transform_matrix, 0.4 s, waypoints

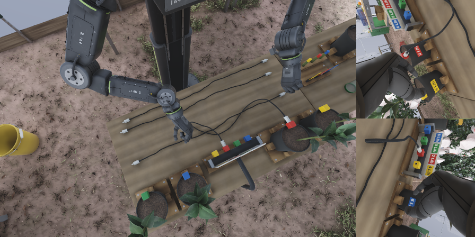R 449 -198 131, 51 -52 -68, 64 76 -10, 17, tips 13 19 104, 13 60 105, 5 37 62, -8 34 56, -18 32 50. L 455 310 190, 47 63 -61, -64 73 26, 17, tips 12 -18 104, 12 -60 105, 6 -36 62, -8 -34 55, -18 -33 50. Base. Camera 548 -242 809, -26 10 -96, 42 91 -2
right matrix: -0.573 0.638 0.515 0.449 0.388 0.764 -0.516 -0.198 -0.722 -0.096 -0.685 0.131; gripper: 0.017; thumb: 0.013 0.019 0.104; index: 0.013 0.060 0.105; middle: 0.005 0.037 0.062; ring: -0.008 0.034 0.056; little: -0.018 0.032 0.050
left matrix: -0.611 -0.637 0.471 0.455 -0.267 0.725 0.635 0.310 -0.745 0.262 -0.613 0.190; gripper: 0.017; thumb: 0.012 -0.018 0.104; index: 0.012 -0.060 0.105; middle: 0.006 -0.036 0.062; ring: -0.008 -0.034 0.055; little: -0.018 -0.033 0.050
base: 0.000 0.000 0.000

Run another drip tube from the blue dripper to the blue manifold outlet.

right matrix: -0.259 0.942 0.213 0.442 0.643 0.333 -0.690 -0.344 -0.721 -0.042 -0.692 0.119; middle: 0.005 0.036 0.062; little: -0.018 0.033 0.050
left matrix: -0.291 -0.938 0.187 0.439 -0.595 0.331 0.733 0.368 -0.749 0.102 -0.654 0.125; thumb: 0.012 -0.019 0.104
